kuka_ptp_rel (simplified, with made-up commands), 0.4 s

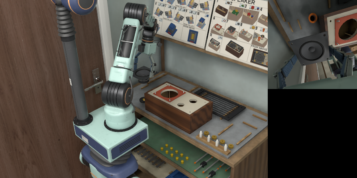R joints -24 36 11 87 2 69 32, 428 292 193, -26 1 -97, 1 -100 -1, 127. Torso joints 379. Base. Camera -675 -999 1090, 54 67 -51, 75 -65 -7

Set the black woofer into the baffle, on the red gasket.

PTP_REL {A1 8.49, A2 -4.89, A3 -1.88, A4 7.85, A5 -0.53, A6 -1.94, A7 -9.59}
GRIP(117.5)
